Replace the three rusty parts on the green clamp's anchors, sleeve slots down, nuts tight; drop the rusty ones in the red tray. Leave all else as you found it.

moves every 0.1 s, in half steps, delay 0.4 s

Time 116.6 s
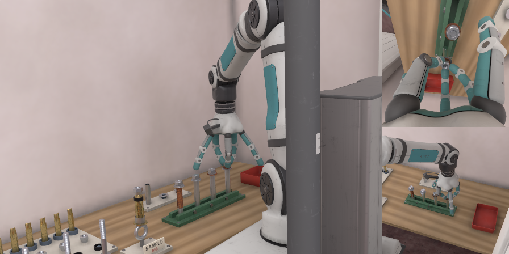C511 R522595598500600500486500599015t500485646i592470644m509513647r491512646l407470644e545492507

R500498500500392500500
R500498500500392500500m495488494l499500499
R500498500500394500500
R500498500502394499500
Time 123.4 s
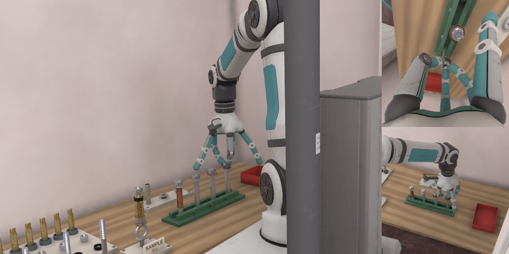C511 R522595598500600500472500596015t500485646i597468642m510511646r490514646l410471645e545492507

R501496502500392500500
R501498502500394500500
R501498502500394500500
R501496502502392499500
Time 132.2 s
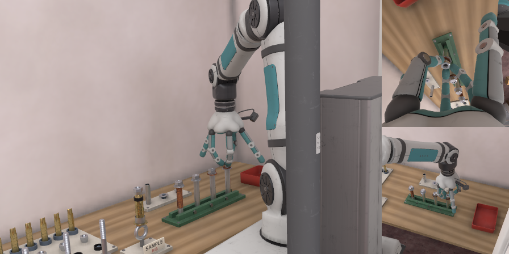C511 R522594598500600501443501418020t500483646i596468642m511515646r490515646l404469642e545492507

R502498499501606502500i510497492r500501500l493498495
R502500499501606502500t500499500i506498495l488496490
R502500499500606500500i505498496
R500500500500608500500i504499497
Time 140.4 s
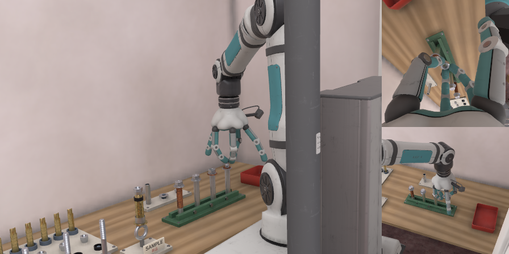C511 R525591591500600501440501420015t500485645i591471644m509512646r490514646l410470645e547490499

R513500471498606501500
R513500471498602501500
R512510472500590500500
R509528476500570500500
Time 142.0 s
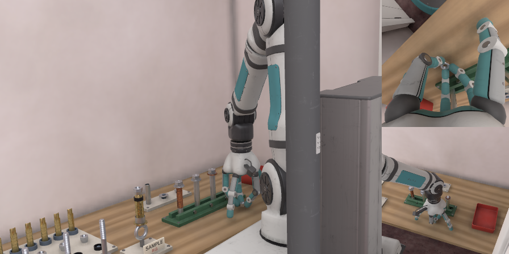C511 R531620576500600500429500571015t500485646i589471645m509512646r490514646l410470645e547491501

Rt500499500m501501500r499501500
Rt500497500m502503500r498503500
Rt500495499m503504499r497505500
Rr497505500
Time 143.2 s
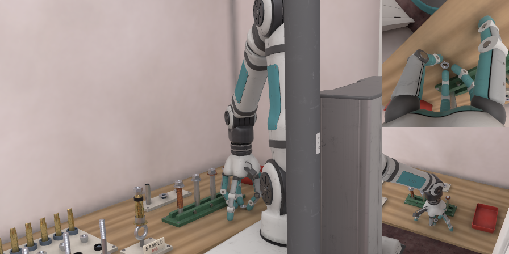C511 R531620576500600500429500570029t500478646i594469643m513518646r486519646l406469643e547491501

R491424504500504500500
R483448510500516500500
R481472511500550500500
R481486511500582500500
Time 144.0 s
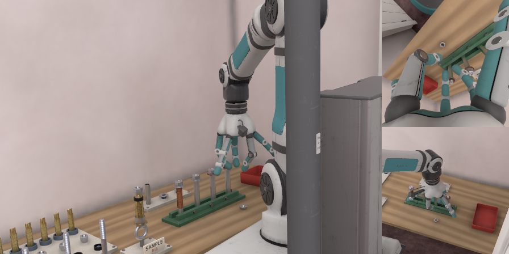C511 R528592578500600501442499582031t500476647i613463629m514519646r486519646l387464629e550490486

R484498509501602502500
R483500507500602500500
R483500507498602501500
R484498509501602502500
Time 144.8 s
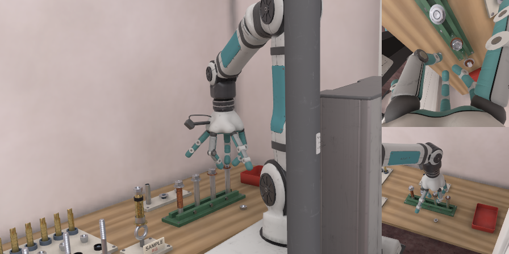C511 R520591581500600500578500563031t500476647i613463629m514519646r486519646l387464629e548490492

R483498507501604502500
R483500507501604502500
R484500509500592500500
R486498508500564500500
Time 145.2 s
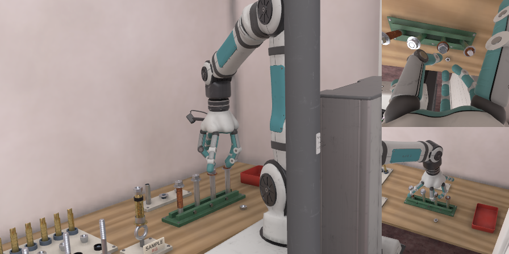C511 R516591583500600500600500491031t500476647i613463629m514519646r486519646l387464629e547490494

R489498505501536502500
R492500503501516502500
R497500502
R498498501
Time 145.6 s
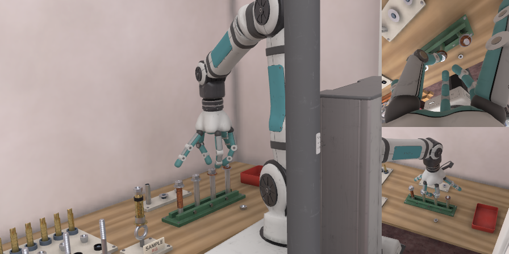C511 R513591585501600500567500426031t500476647i613463629m514519646r486519646l387464629e546490497

hold
hold
R502512499
R502524499
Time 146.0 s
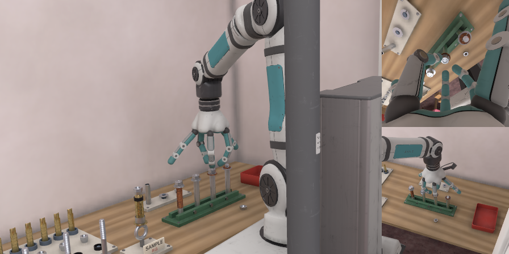C511 R511591586500600501553501415031t500476647i613463629m514519646r486519646l387464629e546490498

R503524500
R503518500
R502512499
hold
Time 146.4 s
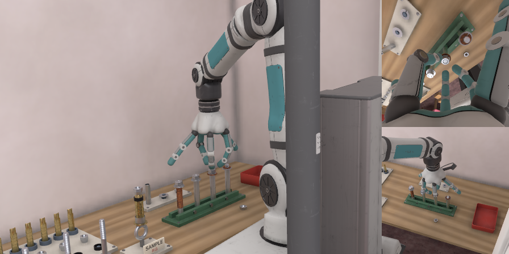C511 R510593586500600501554501416031t500476647i613463629m514519646r486519646l387464629e545490498

hold
Rt500502500m499499500r500499500
Rt500505500m497496500r502496500
Rt500505500
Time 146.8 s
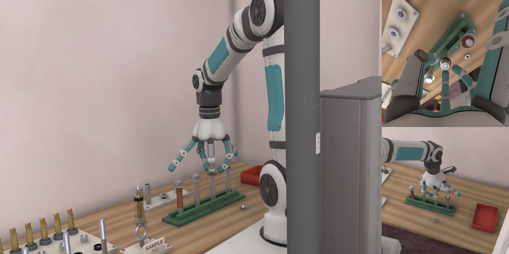C511 R511596586500600501554501416031t500476647i613463629m514519646r486519646l387464629e545491500

Rt500505500m497496500r503496500
Rt500505500m497496500r503496500
Rt500505500m497496500r503496500
Rt500500499m497496500r503496500
Rt500499499m497495500r501500500
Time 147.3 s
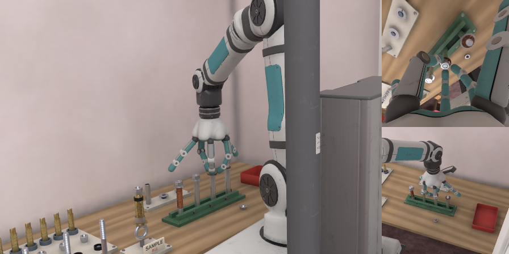C511 R511596586500600501554501416025t500480647i613463629m512517647r487517646l387464629e545491500

Rt500514493i498501502m494491494r507491494l502500502
Rt500527484i495502504m488483486r513482486l505501505
Rt500530479i494502505m485480481r514479482l506502505
Rt500525482i494502505m487482485r512481485l506502505
Rt500527480i494502505m486480483r513479483l506502505
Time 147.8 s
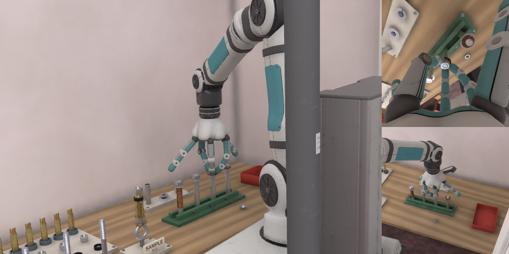C511 R511596586500600501554501416017t500482647i613463629m509513648r490514647l387464629e545491500

Rt500530477i494502505m485478481r515477481l506502505
Rt500531476i494502504m484477480r515475480l506502505
R499498498498492501500i494502504l506502504
R499496498498456501500i493502504l503501502
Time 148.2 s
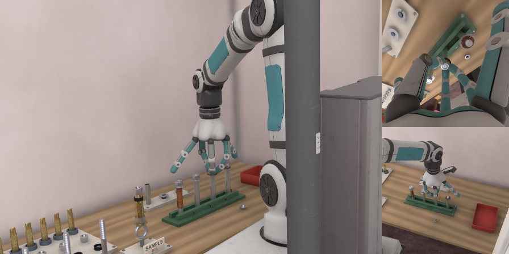C511 R511596586500600501554501416013t500486646i607465634m508511646r492513646l393465634e545491500

R499496498500416500500i493502504
R500498497500396500500i494502504m487476480r517476479l503501502
R499496496500390500500i494502503r520477478
R498496494500390500500m490475481
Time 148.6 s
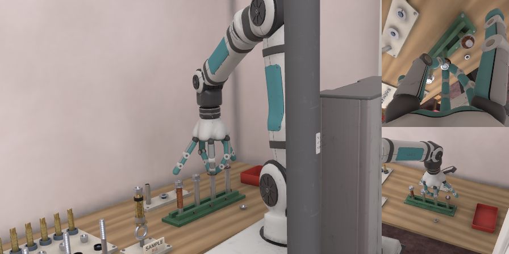C511 R511596586500600501556501417012t500486646i600468639m507511646r492513646l399467639e545491500

R501496494502390499500
R502496496502390499500i498501501m486477480r516475479
R502496496499392498500
R503496498499392498500
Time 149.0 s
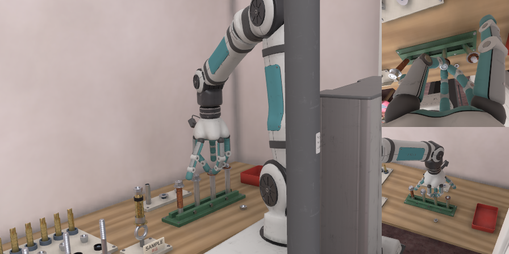C511 R511596587500600500596500472012t500486646i593470644m505512645r489512646l403468642e545491501

R503498498500392500500
R503496498500392500500m484478480r513474480
R503496498500390500500
R504498499500390500500
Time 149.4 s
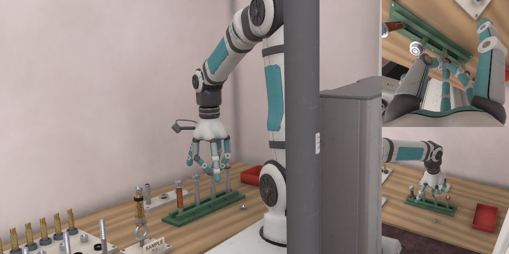C511 R510596586500600501587500549012t500486646i589471645m509511646r493513646l404469642e545491500

R504496499500392500500
R504496499502392499500
R504498499502392499500
R506496501502392499500
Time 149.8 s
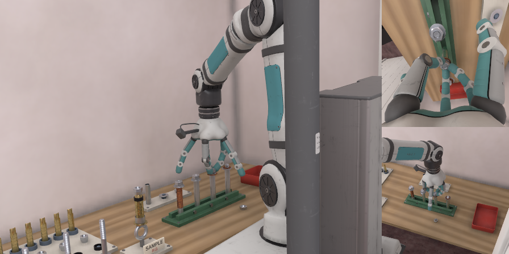C511 R510596586500600500525500597012t500486646i589471646m508511646r492513646l404469642e545491500

R504496502500392500500
R504498502500390500500
R504496502502390499500
R504496502502392499500
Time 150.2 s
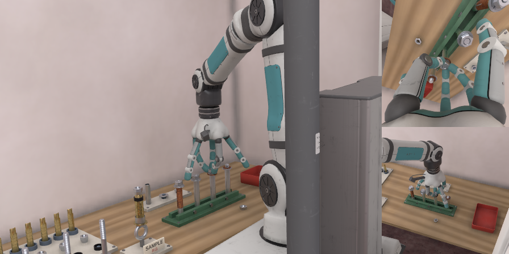C511 R510596586500600500448500585012t500486646i589471646m508511646r492513646l404469642e545491500

R502496503500392500500t500530477r513473479
R502496503500392500500
R502496503503392500500
R501496502503392500500
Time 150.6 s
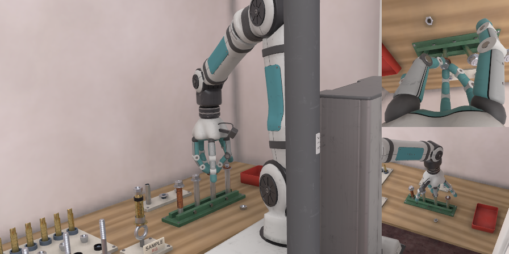C511 R510596586500600500402500521012t500486646i589471646m508511646r492513646l404469642e545491500

R500496503500392500500
R500496503500390500500
R500496503500392500500
R498496501500392500500t500529478m486478481r515476480
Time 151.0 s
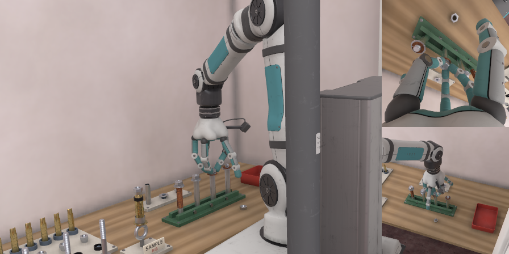C511 R511596586500600500412500453012t500486646i589471646m508511646r491513646l404469642e545491500

R498498501500420500500t500515491m493489492r507487492
Rt500500499m499500500r500499500
R500498500501520502500t500499500m500501500r499500500
R500498500501570502500r499500500
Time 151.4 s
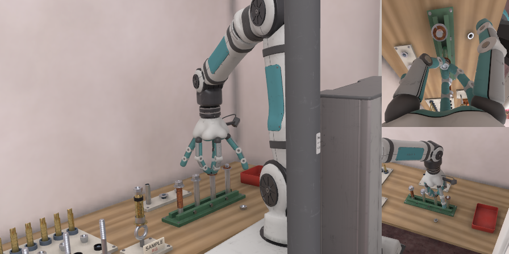C511 R511596586500600500482500402012t500486646i589471646m507511646r491512646l404469642e545491500

R500498500500600500500t500500499m500500499r499500499
R500500500500608500500t500499499m500500499r499500499
R500500500500606500500t500497499m501503499r497502499
R500498500500606500500t500496500r497502499
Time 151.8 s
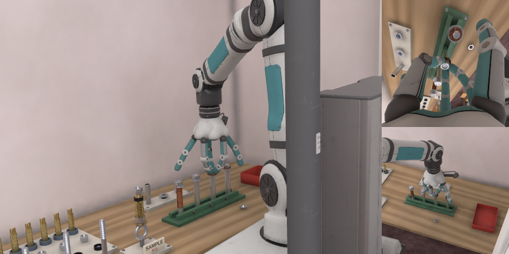C511 R511596586500600500510500401016t500484646i589471646m509513647r491514647l404469642e545491500

R500498500500608500500t500498501
R502500499501608502500i503499499m501502500r500500501l498499499
R502500499501606502500t500500501i513496493r500500501l491497494
R503498500498606501500t500499500i516494490m502501501l488496491
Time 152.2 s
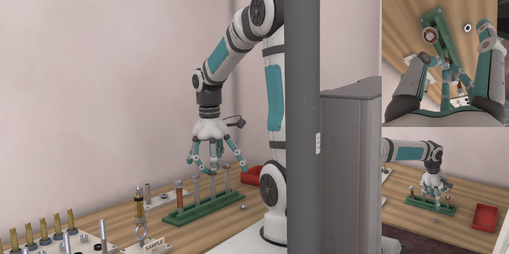C511 R511596586500600500446500416019t500483646i589471646m510513646r490516646l404469642e545491500

R501498502498608501500i516495489
R500500500500608500500i512496490l495499496
R502500499500606500500i509497493l496499497
R502500499500606500500l496499497
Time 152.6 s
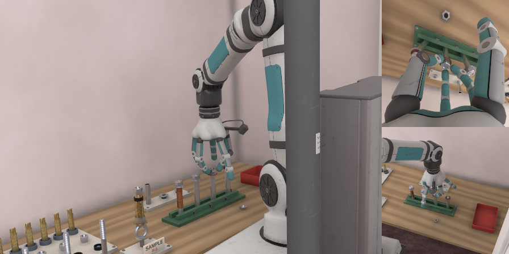C511 R510596586500600501401500490024t500480647i593470644m511517646r488517646l401468641e545491500

R502498499500606500500i503499497
R502498499500606500500l496499496
R502498499501608502500
R501500502501608502500l496499496
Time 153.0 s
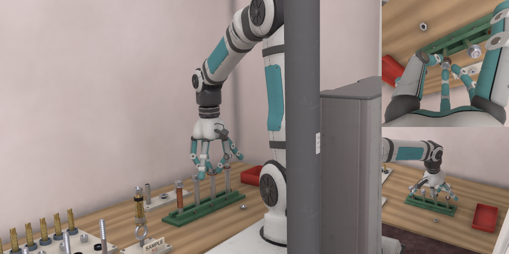C511 R510596586500600500423500564026t500479646i609465632m512517647r488517646l393465635e545491500

R503500500498606501500l498499498
R502500499498606501500
R502498499500606500500
R500498500500606500500l496499496
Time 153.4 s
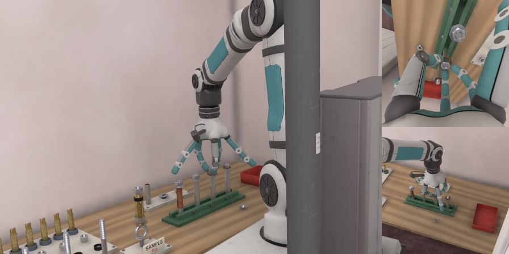C511 R510596586500600501493499600026t500479646i612464630m512517647r488517646l391465633e545491500

R500498500501608502500
R502500499501608502500
R502500499500606500500
R502500499500606500500
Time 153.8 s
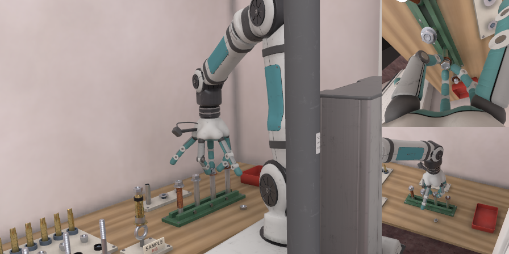C511 R511596586500600500567500575026t500479646i612464629m512517647r488517646l391465633e545491500

R500498500500606500500
R502498499500608500500t500502500m498498500r502498500
R502500499500608500500t500504500m497496500r503496500
R502500499500594500500t500504500
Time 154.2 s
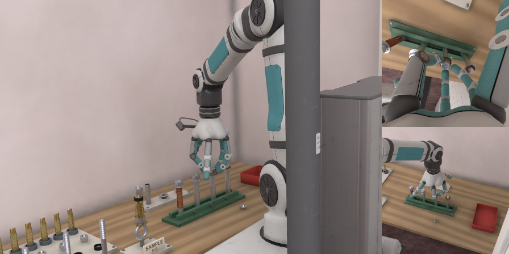C511 R511596586500600500600500504026t500479646i612464629m512517647r488517646l391465633e545491500

R501498502500552500500t500504500m497496500r503496500
R501498502500516500500t500507496i499500501m496494496r504494496l497499497
Rt500518488i497501503m489486489r511485489l500499500
Rt500525481i495502504m485480483r515479482l503501502
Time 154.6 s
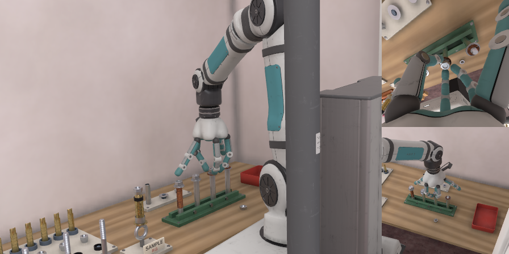C511 R511596586500600500572500431022t500481646i612464629m511516647r489516647l391465633e545491500

Rt500523484i494502505m486482485r514480484l505501504
Rt500519488i494502505m489485489r510483488l507502505
R499496498501468502500t500513492i494502505m492489492r506486492l506502505
R499496498501424502500t500510495i494502504m494492495r504489494l506502504
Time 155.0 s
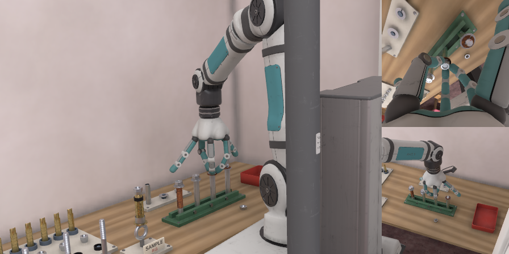C511 R511596586500600500554500416016t500484646i612464629m509513646r490514647l391465633e545491501

R502496499500400500500t500509495i494502504m495492495l506502504
R499496498500394500500t500510494i493502504l503501502
R499498498500392500500t500512493i493502504m495491494r506489493l504501502
R500498497500392500500t500511493i494502504
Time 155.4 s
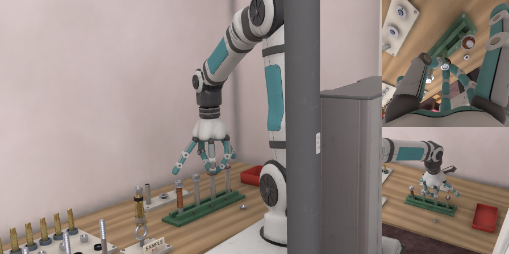C511 R511596586500600500556500417013t500486645i606466635m508512645r492514646l397466637e545491500

R500498497500392500500t500510494i495502503m496492495l503501502
R500498497500392500500i495501503r505489494l504501502
R502496496500392500500i495501503r505490494
R502496496500394500500m496493496l502501501
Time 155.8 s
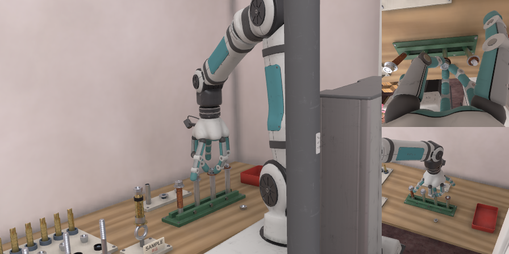C511 R511596586500600500599500486014t500485645i597469640m508512645r491513646l402468641e545491500

R503498498499394498500i498501501l502501501
R503498498499392498500t500510495
R503498498500392500500
R503498498500394500500
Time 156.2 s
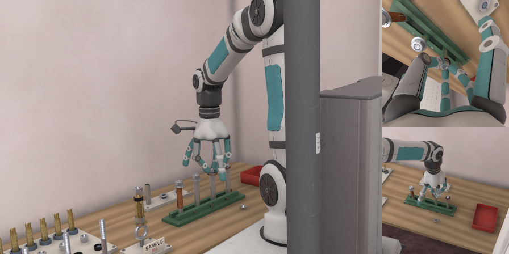C511 R510596586500600501578500562014t500485645i591470644m508512645r491513646l407470644e545491500

R503498498500394500500
R504498499500392500500
R504498499502392499500
R504498499502392499500
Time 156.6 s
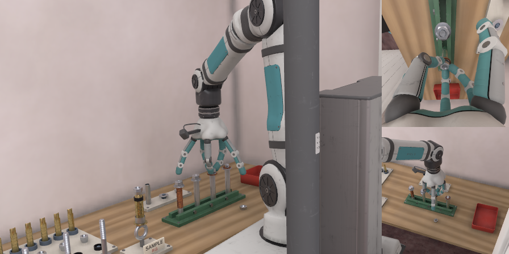C511 R510596586500600500510500600014t500484645i589471645m508512645r491513646l409470645e545491500

R504498499500392500500
R504498502500394500500
R504498502502394499500
R504498502502392499500
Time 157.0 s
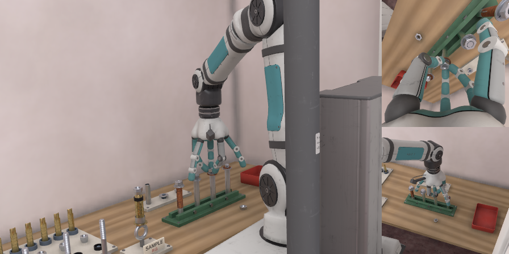C511 R510596586500600500436500576014t500485646i589471645m508512646r491513646l409470645e545491500

R504498502500392500500m496493496r504489494l501500500
R502498503500394500500
R501498502502394499500
R501498502502392499500
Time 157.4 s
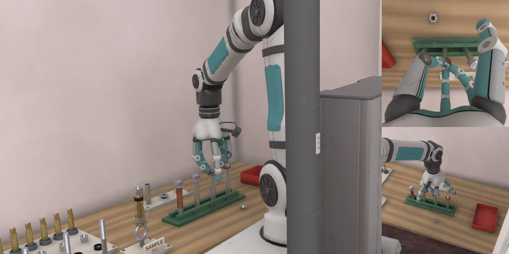C511 R510596586500600500400500507014t500485645i589471645m508512646r491513646l409470645e545491500

R501498502500392500500
R500498503500392500500
R500498503500392500500
R501498502500410500500t500506497m498496498r503493497l501500500
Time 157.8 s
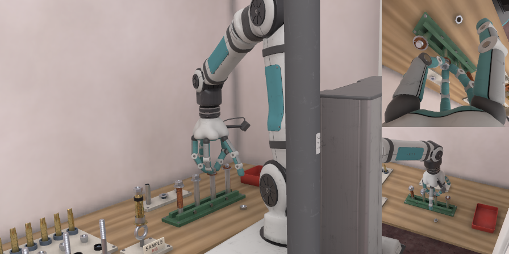C511 R511596586500600500426500433014t500485646i589471645m508512646r490513646l410471645e545491500

R500498500501452502500t500501500m500499500r501499500l501500500
R498498501501504502500t500499500m500501500r500501500l499500500
R500498500500558500500m500501500l499500500
R500500500500594500500t500499499m500501499r499500499
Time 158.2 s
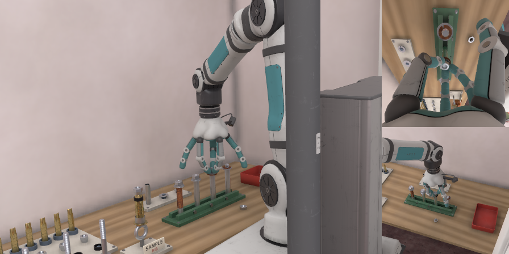C511 R511596586500600500497500400014t500485646i589471645m508512645r490513646l410471645e545491500

R500500500500606500500m500501499
R500498500500608500500t500498500m501502499r498501499
R500498500500608500500t500498500m500501499
R502500499500608500500r499501500
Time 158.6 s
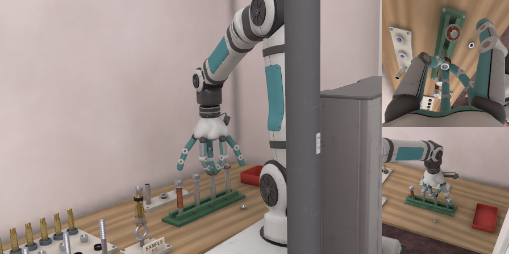C511 R511596586500600500499500400018t500483646i589471645m509513646r490515647l410470645e545491500

R502500499501606502500i502499499l499500499
R503500500501606502500t500499501i512496493m501501501r499501501l488496493
R503498500498608501500i515495491m502501501l485495491
R500498500498608501500l487496492
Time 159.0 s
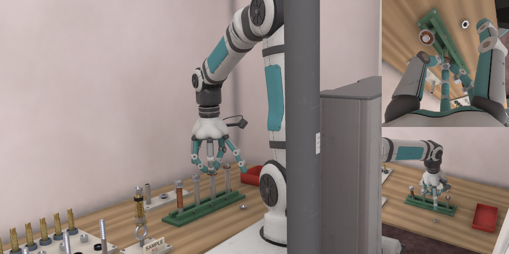C511 R510596586500600500428500431021t500481646i589471645m510515645r489516646l410471645e545491500

R500500500500606500500t500499500i509497493l491497494
R502500499500606500500i508497494m501501501l493498494
R502498499500606500500i507498494l494498495
R502498499500606500500i506498496l495499496
